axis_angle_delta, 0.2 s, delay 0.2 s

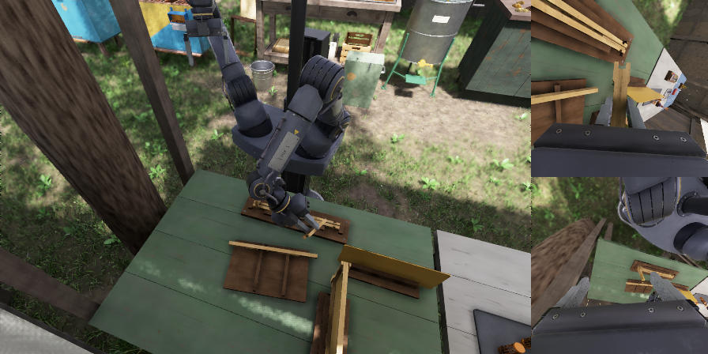R 205 -217 449, 24 17 -96, -57 82 0, 110. L 451 308 146, -18 70 -69, -38 60 70, 24. Base. Camera 868 404 845, -56 -35 -75, -51 86 -2

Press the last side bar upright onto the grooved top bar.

right position: 0.0 0.0 0.0
left position: -4.3 1.5 0.8; rotation: 0.29 -0.69 0.66 18.0; gripper: 0.0
base: 0.0 0.0 0.0
